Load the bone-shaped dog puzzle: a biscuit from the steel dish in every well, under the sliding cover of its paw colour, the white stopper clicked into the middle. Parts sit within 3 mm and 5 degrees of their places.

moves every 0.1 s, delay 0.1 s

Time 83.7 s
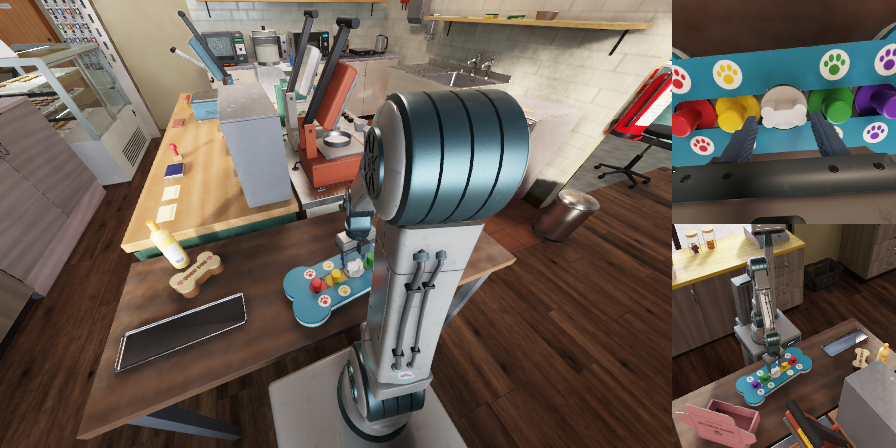C544 R512636357500600501587500549064e519521288

R500467500
R500475500
R500481500
R500490500
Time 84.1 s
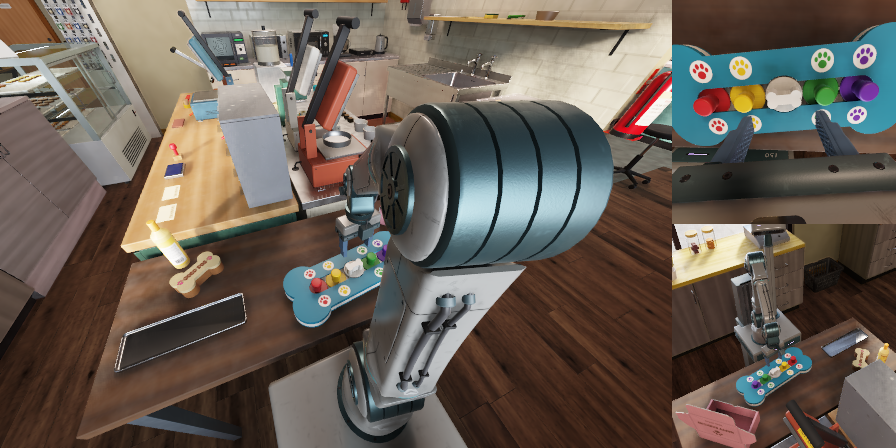C544 R512624356500600501587500549070e521520280

hold
hold
hold
hold
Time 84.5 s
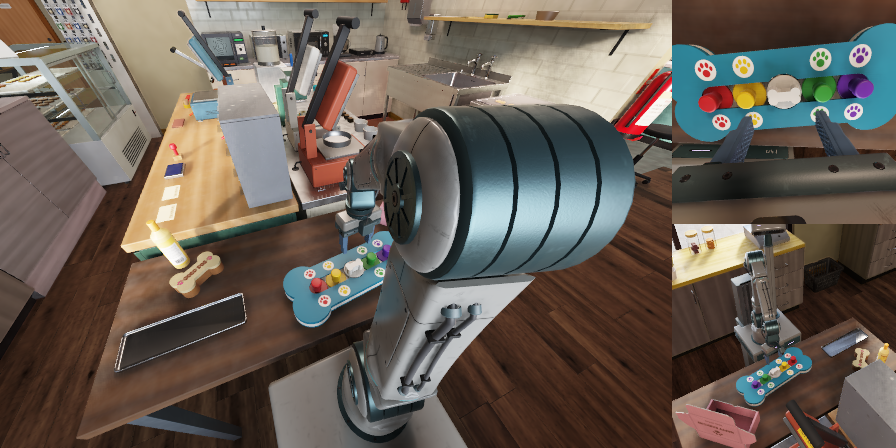C544 R512622356500600501587500549070e521520280

hold
hold
hold
hold
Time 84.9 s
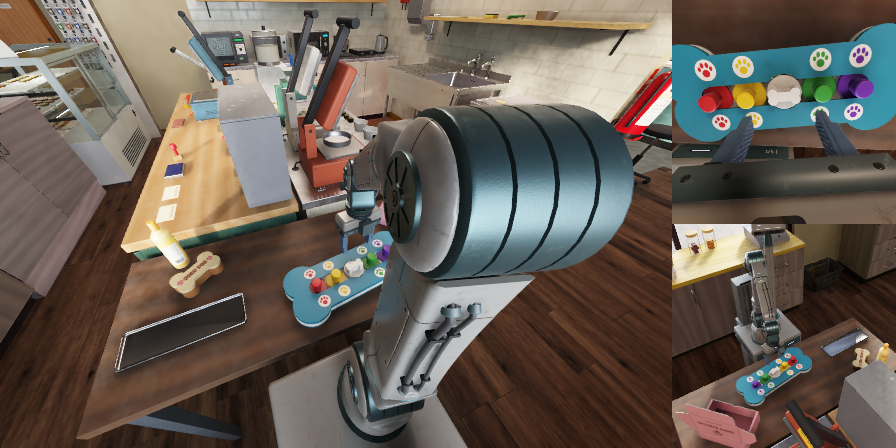C544 R512622356500600500587500549070e521520280

hold
hold
hold
hold
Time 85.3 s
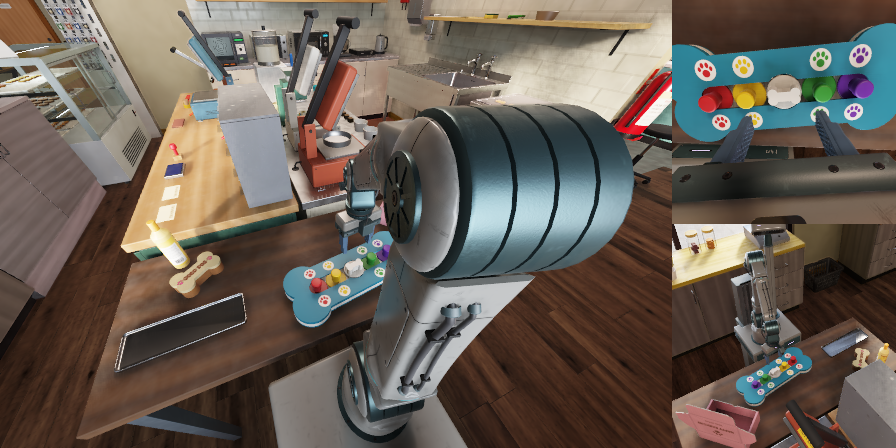C544 R512622356500600500587500549070e521520280

done
